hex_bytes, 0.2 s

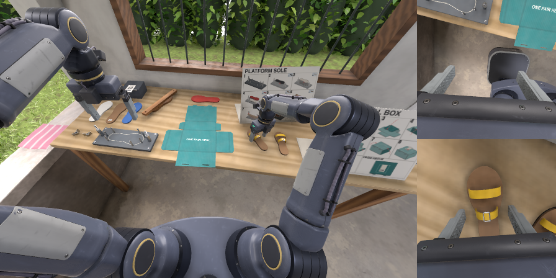R 265 610 513, 0 100 0, 91 0 41, 75. L -293 314 351, 0 100 0, 100 0 0, 110. Base. Head 0 51. Camera 634, 0 77 63, 100 0 0

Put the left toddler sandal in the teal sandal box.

7FF80584E8008008005177FC7FF7FF800800800000800800800800800
